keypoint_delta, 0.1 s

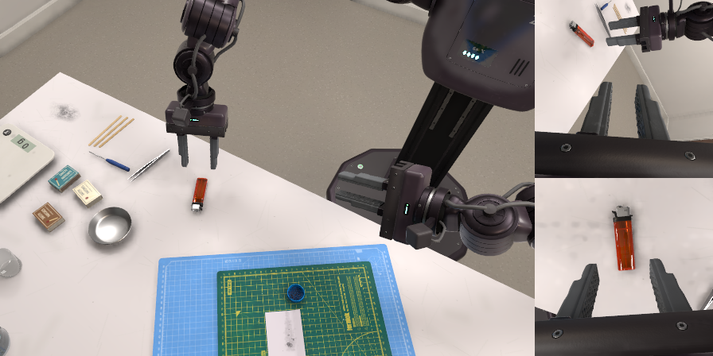R -118 687 498, -3 94 -35, -100 0 8, 48. L 143 556 357, -80 34 50, 4 -79 61, 22. Camera 765, 3 83 56, 100 -3 0

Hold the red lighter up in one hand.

R500500499491501502507501500 L500501500
